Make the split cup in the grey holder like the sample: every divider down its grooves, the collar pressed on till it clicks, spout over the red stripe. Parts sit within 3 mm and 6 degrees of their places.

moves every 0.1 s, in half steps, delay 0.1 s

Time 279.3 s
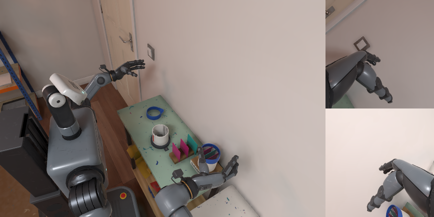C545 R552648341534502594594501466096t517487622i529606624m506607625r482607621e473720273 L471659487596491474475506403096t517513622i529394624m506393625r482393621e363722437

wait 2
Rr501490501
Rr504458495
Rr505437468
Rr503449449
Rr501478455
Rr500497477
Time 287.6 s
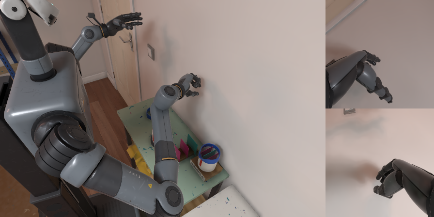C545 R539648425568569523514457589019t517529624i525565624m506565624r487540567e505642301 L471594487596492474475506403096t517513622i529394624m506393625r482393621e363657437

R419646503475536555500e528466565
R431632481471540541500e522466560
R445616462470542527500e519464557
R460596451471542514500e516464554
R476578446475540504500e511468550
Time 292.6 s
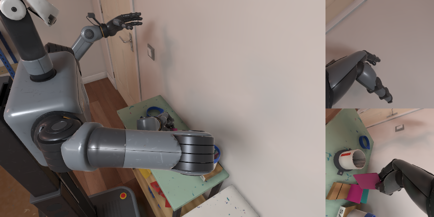C545 R513686402562578509489498599000t517539623i524555625m506554624r487542557e521594310 L471594487596492474475506403096t517513622i529394624m506393625r482393621e363657437

R475500528500462500500e500494503
R473500530500460500500
R473500530499462501500
R475500528500464503500
R477502525501466501500
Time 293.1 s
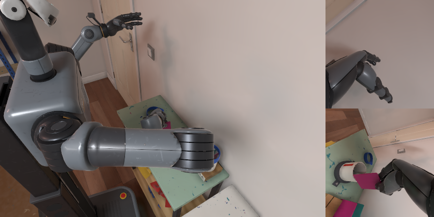C545 R505686411555578530455498589000t517539623i524555625m506554624r487542557e521593311 L471594487596492474475506403096t517513622i529394624m506393625r482393621e363657437

R487512518500476500500
R492522509500488500500
hold
R499506499
R500500500
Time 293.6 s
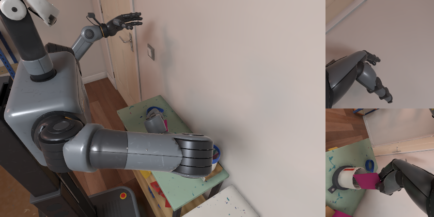C545 R502689415550578538442497582000t517539623i524555625m506554624r487542557e521598311 L471594487596492474475506403096t517513622i529394624m506393625r482393621e363657437

R500500500
hold
hold
R510496509494496510500
R521494516487492521500
R518498513491494516500
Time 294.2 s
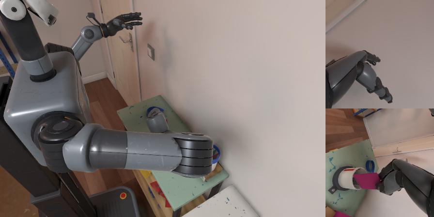C545 R504689416545581537441497581000t517539623i524555625m506554624r487542557e521598311 L471594487596491474475506403096t517513622i529394624m506393625r482393621e363657437

R506508505
R502512504
R502510507
R500512503t502508498i500494498m500498499r500501499
R499516499
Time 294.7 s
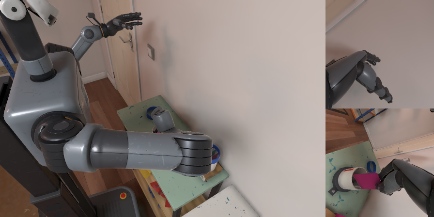C545 R505691418541584535440496580000t517539623i524555625m506554624r487542557e521599312 L471594487596492474475506403096t517513622i529394624m506393625r482393621e363657437

hold
hold
hold
R501516499
R501534499
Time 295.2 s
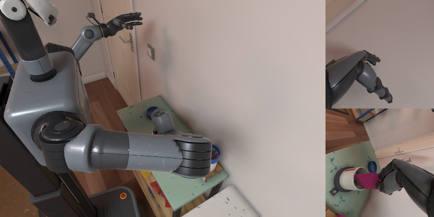C545 R505693418541584535440496580000t517539623i524555625m506554624r486543556e521601312 L471594487596492474475506403096t517513622i529394624m506393625r482393621e363657437

R500544500
R500546500
R499548499
R500548497t501506498i500496498
R499542499t500502500i500499500m500499500
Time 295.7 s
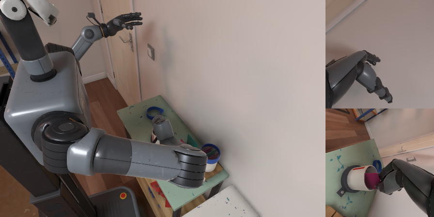C545 R505705418541584535440496580000t518539623i524555625m506554624r486543556e519613312 L471594487596492474475506403096t517513622i529394624m506393625r482393621e363657437

R499536499t500499500i500501500m500501500
R501522499t500499500i500501500m500501500
R500510500t500498500i500502500m500502500
R500504500t500497500i500502500m500503500
Rt500495500i500504500m500504500
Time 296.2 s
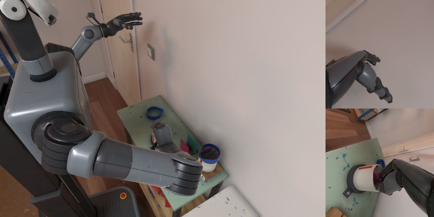C545 R505712418541584535440496580003t517538623i524557625m506556624r486543556e517621311 L471594487596492474475506403096t517513622i529394624m506393625r482393621e363657437

Rt500495500
Rt501495500i500502500
hold
Rt501497500
hold
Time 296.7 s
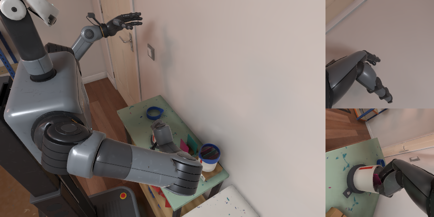C545 R505712418541584535440496580011t518533623i525561625m506560624r486543556e517621311 L471594487596491474475506403096t517513622i529394624m506393625r482393621e363657437

R500498500t500494501i500504500m500503500r500499503
R500480500t500493501m500504500r500499505
R503460500500502500500t499493501m500504500r500499505e513452509
R510456498500510500500t499495500r500499505
R515466498499520499500t499500500r500499505
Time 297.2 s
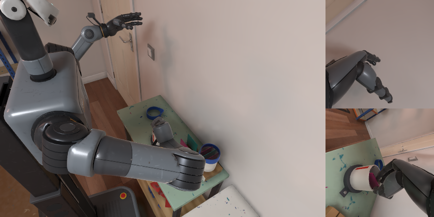C545 R506706418541584535441496581021t517526624i525564625m506564624r487542561e519616312 L471594487596491474475506403096t517513622i529394624m506393625r482393621e363657437

R521482497500530497500t500503500r500499504
R524494497500534497500r500499503
R525500496498536496500t500502500
R525502496498536496500
R525502496500536494500
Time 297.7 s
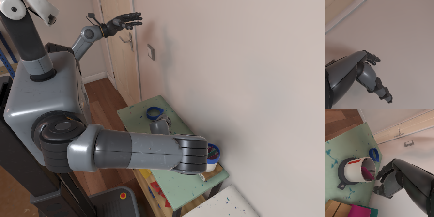C545 R512703416551583520466498594020t517528624i525565625m506564624r487540566e520607317 L471594487596491474475506403096t517513622i529394624m506393625r482393621e363657437

R528502496500536494500e499498526
R525502496498536496500
R525502496498536496500
R527502497500536494500
R528502496500536494500
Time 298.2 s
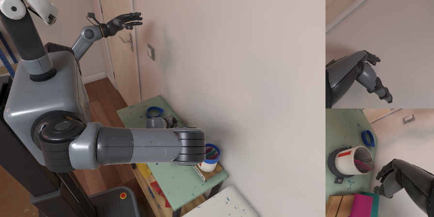C545 R520704414558581501500500600020t517528624i525565625m506564624r487540566e520607323 L471594487596491474475506403096t517513622i529394624m506393625r482393621e363657437

R528502496498536496500e496510523
R528502496498536496500e494510527
R528502498500536494500
R527502497498536496500
R528500496498536496500
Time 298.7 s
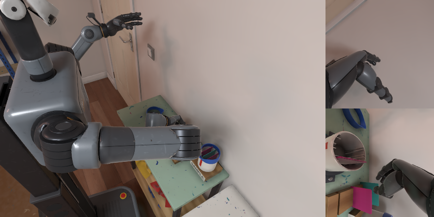C545 R527705412558579480533500594020t517528624i525565625m506564624r487540566e518611329 L471594487596492474475506403096t517513622i529394624m506393625r482393621e363657437

R529502494500536494500
R530502497500536494500e490518523
R530502497500536497500e489518528
R530502497498534496500e487520526
R529502494498534496500e487520523
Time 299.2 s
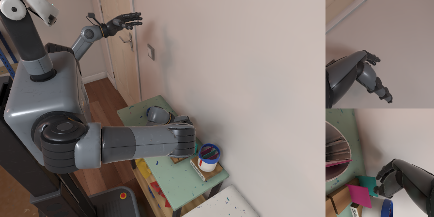C545 R535705410550577460563499578020t517528624i525565625m506564624r487540566e516616335 L471594487596492474475506403096t517513622i529394624m506393625r482393621e363657437

R528502496500532494500e486520525
R525502496501530496500e487516521
R517500496500522497500
R511500497499512499500
hold
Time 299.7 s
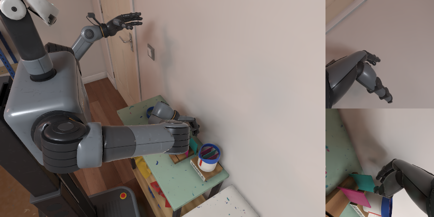C545 R541706408540575448581498559020t517528624i525565625m506564624r487540566e513621340 L471594487596492474475506403096t517513622i529394624m506393625r482393621e363657437

hold
hold
hold
hold
R504516496500502500500
R508530491t500503500i500497500m500498500
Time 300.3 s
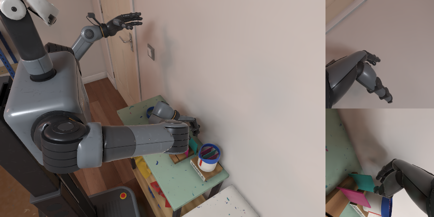C545 R541706408540575448581498559020t517528624i525565625m506564624r487540566e512621341 L471594487596491474475506403096t517513622i529394624m506393625r482393621e363657437

R505536491t500503499i500497499m500499499
R503534494t500507498i500496499m500497499r500500498
R501522496t500504500i500495500m500496500r500500501
R501510499t500502501m500497501r500500501
Rt500501501i500496500m500497501
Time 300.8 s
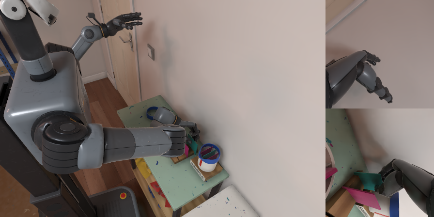C545 R542714407539575447582498558009t517534623i525559625m506561624r487540566e510626341 L471594487596492474475506403096t517513622i529394624m506393625r482393621e363657437

R500502500t500503500i500495500m500496500
Rt500504500i500495500m500495500
Rt500504500i500495500m500495500
Rt500502500i500499500m500495500
Ri500498499m500500499
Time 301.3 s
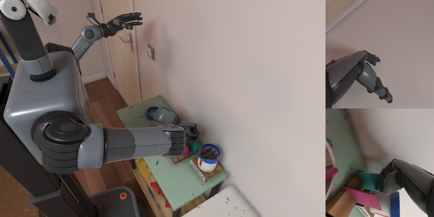C545 R542714407539575447581498558001t517537624i524554625m506554625r487540567e510627341 L471594487596492474475506403096t517513622i529394624m506393625r482393621e363657437

R500498500t501506498i500496498m500499498r500500498
R500482500t501510497i499494498m500498498r500500497
R500462500t501510497m500497499
R499454499500494500500i499493498m500496499r500500497e519464488
R496456499500484500500t501509497r500500497
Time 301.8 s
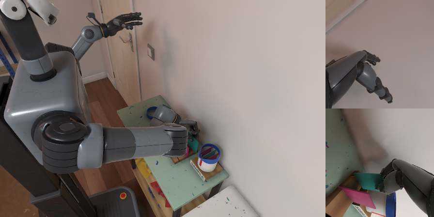C545 R542709407540575448581498558000t517538623i524554625m506554624r487540564e511624340 L471594487596492474475506403096t517513622i529394624m506393625r482393621e363657437

R497452497500474500500r500500497
R497448495500468500500r500500497
R497444495500464500500
R496444496500464500500r500501497e520442456
R494446497499464501500e516440458
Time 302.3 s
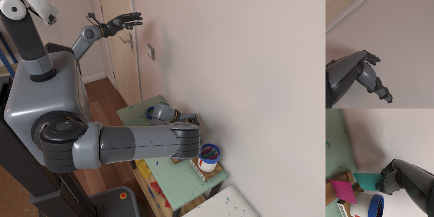C545 R542695406553575461562497578000t517538623i524553625m506553624r487540560e518612331 L471594487596491474475506403096t517513622i529394624m506393625r482393621e363657437

R493450499499464501500e512446457
R485460502500464500500r500501499e506456460
R475468504500464500500
R462482506500466500500
R454494510499464501500
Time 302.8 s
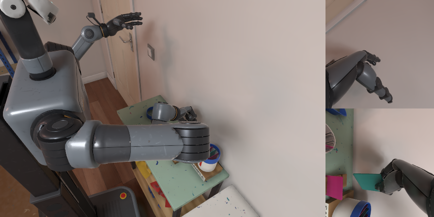C545 R538684408563575481532498595000t517538623i524553625m506553624r487542557e521598320 L471594487596492474475506403096t517513622i529394624m506393625r482393621e363657436

R450498514500464500500
R450500517500464500500e501492490
R448502516499464501500e500492494
R450500514499464501500e500490494
R450500514500464500500
